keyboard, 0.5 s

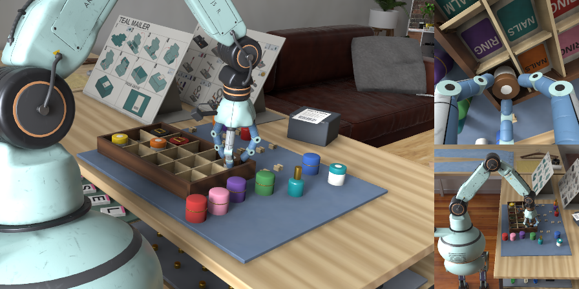R 65 458 1119, 2 100 10, 22 -10 97, 38, tips 0 -28 146, 23 13 146, -23 13 146. Base. Camera 518, 2 36 93, 100 -6 0

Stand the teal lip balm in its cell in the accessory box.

> d7 r14 q1 z11 thumb 0 -4 1 index 4 2 1 middle -5 3 1
